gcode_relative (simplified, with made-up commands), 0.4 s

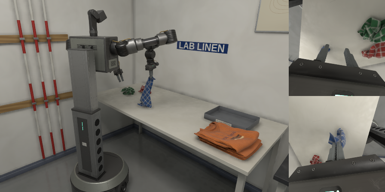R 360 -381 312, 8 -4 -100, -98 18 -9, 2. L 483 20 203, -6 -40 -91, 100 1 -7, 50. Base. Camera -1297 -1079 736, 86 40 -32, 42 -91 1

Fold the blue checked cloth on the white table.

T1 G91 G1 X-17.4 Y-35.0 Z-49.2 A0.5 B0.8 C-1.3 S0.0
T2 G91 G1 X11.0 Y-13.6 Z-13.7 A6.3 B0.1 C2.9 S49.6
